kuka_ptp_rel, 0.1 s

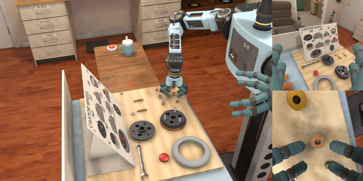R joints 66 57 -93 128 65 -80 -86, 339 -174 23, 0 0 -100, -93 36 0, 32, tips 19 -24 109, 19 24 109, -19 24 109, -19 -24 109. L joints -4 48 72 134 -68 91 -90, 334 345 445, 78 -56 -28, -55 -83 11, 112, tips 19 66 131, 19 -66 131, -19 -66 131, -19 66 131. Torso joints 740. Base. Camera 721 883 942, -14 -78 -62, -98 21 -4

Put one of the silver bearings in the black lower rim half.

R: PTP_REL {A1 -0.35, A2 -0.16, A3 -0.20, A4 -0.42, A5 -0.42, A6 0.37, A7 -0.09}
R: GRIP(31.7)
